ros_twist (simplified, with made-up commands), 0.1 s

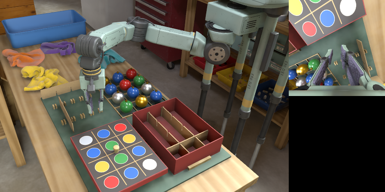R 798 -12 122, -1 0 -100, 90 -44 -1, 24. Base. Camera 1076 776 751, -43 -69 -58, -86 52 2

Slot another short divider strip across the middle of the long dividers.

twist: {linear: {x: 0.148, y: -0.168, z: 0.001}, angular: {x: -0.01, y: -0.03, z: 0.70}}
gripper: {position: 0.024}
cmd_vel: {linear: {x: 0.000, y: 0.000}, angular: {z: 0.00}}
